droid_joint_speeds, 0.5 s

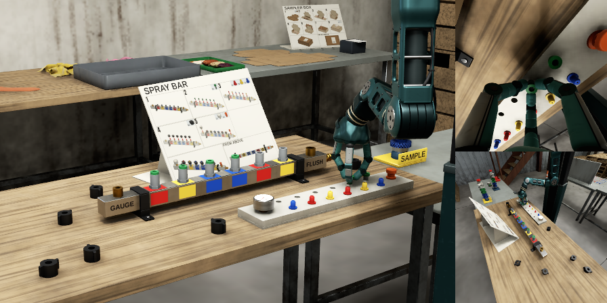R joints 48 -15 112 27 -67 136, 289 -164 46, 0 0 -100, -99 14 0, 15, tips 0 -15 152, 14 8 152, -14 8 152. Torso joints 823. Base. Camera -575 1468 647, 59 -76 -28, -79 -62 0

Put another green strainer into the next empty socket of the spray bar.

[-0.24, 0.10, 0.33, -0.11, -0.35, 0.28, 1.00, 0.000, 0.000, 0.000, 0.000, 0.000, 0.000, 0.000, 0.000, 0.000, 0.000, 0.000, 0.000, 0.000]
